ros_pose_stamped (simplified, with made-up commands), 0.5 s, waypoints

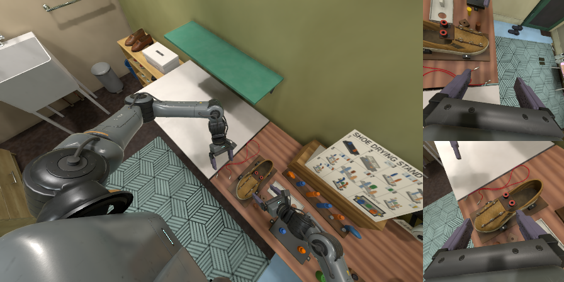R 426 -95 180, 20 65 -73, 93 -35 -5, 94. L 381 146 204, -29 -55 -78, -95 22 20, 94. Base. Camera 201 43 922, 28 30 -91, 72 -69 0
right_pose: {position: {x: 0.4258, y: -0.0946, z: 0.1804}, orientation: {x: -0.771, y: -0.521, z: -0.286, w: 0.228}}
right_gripper: {position: 0.0940}
left_pose: {position: {x: 0.3807, y: 0.1463, z: 0.2037}, orientation: {x: 0.612, y: -0.720, z: 0.122, w: 0.305}}
left_gripper: {position: 0.0940}
base: {forward: 0.0000, left: 0.0000, turn_left: 0.000}

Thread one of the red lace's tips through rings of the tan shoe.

right_pose: {position: {x: 0.4009, y: -0.1130, z: 0.1688}, orientation: {x: -0.653, y: -0.664, z: -0.298, w: 0.208}}
left_pose: {position: {x: 0.3984, y: 0.0856, z: 0.1699}, orientation: {x: 0.355, y: -0.879, z: 0.098, w: 0.302}}
base: {forward: 0.0000, left: -0.0001, turn_left: 0.000}
